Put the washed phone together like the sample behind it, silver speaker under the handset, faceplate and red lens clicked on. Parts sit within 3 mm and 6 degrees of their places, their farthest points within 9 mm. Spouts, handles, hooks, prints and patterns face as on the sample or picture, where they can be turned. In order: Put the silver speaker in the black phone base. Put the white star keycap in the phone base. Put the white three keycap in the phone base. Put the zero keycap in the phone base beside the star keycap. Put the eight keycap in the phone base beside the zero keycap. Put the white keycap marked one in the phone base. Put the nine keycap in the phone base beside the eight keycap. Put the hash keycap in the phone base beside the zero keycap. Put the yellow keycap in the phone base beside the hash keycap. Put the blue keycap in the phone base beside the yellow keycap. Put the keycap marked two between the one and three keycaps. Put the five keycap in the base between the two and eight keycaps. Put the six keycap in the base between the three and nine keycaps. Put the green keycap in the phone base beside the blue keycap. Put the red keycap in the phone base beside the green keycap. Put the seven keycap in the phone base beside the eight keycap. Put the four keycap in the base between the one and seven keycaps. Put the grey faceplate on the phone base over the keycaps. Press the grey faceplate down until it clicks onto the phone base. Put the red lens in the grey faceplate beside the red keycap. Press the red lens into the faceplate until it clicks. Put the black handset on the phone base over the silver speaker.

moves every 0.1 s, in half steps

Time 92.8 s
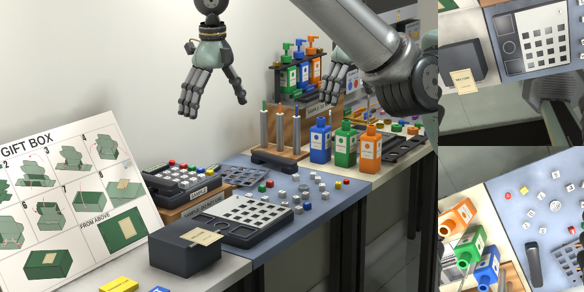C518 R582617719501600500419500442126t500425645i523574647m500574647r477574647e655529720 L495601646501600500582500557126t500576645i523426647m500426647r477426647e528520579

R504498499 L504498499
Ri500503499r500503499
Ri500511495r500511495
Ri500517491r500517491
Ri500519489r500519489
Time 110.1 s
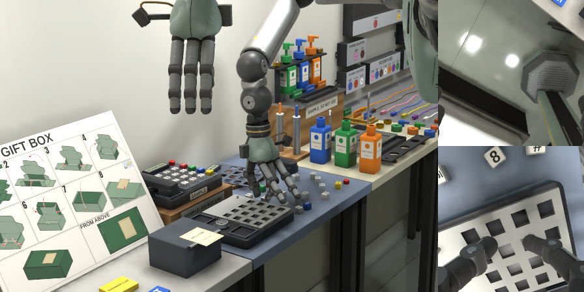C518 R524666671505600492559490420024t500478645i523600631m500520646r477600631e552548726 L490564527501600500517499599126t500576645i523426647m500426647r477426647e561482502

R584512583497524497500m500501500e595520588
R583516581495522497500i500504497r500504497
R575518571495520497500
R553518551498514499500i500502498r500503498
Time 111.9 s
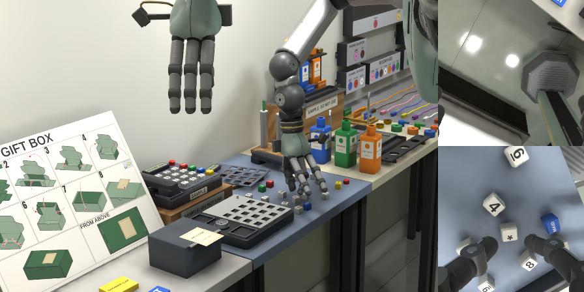C518 R544671691506599487540486409024t500478645i523602629m500520646r477602629e577554746 L490564527501600500517500599126t500576645i523426647m500426647r477426647e561482502

R501516498500502500500
R501522498
R502520500
R502512500t500503500m500497500
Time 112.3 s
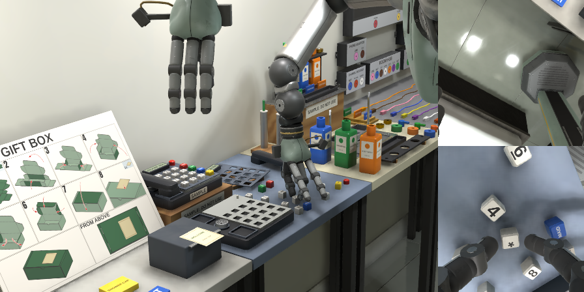C518 R544675691506599487539486409024t500478645i523602629m500520646r477602629e576556745 L490564527501600500517500599126t500576645i523426647m500426647r477426647e561482502

R502506500t500504500m500495500
R502502500t500504500
Rt500504500m500495500
R502500500t500504500m500495500
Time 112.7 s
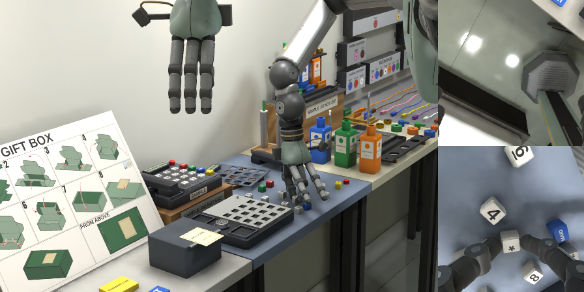C518 R544677691506599487539486409016t500482645i523602629m500516647r477602629e576557745 L490564527501600500517500599126t500576645i523426647m500426647r477426647e561482502

Rt500502500m500499500
R501488498500502502500t500502499i500498502m500496498r500499501
R499468494500504502500i500495504r500497502
R485454471500518500500t500503499i500494505m500494498r500496503
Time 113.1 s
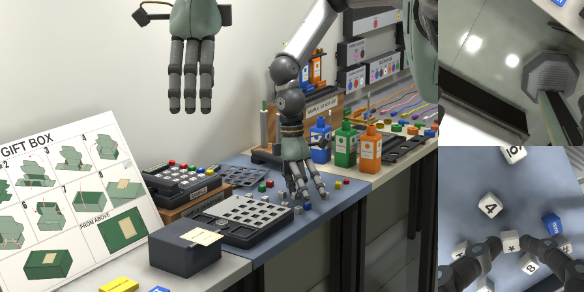C518 R544672690505599487536486408015t500483645i523600632m500515646r477600631e577555745 L490564527501600500517500599126t500576645i523426647m500426647r477426647e561482502

R466448434500542500500m500495499r500497503
R449454409500558500500i500495503r500495504e435496460
R443466399500564500500
R442478395500566500500
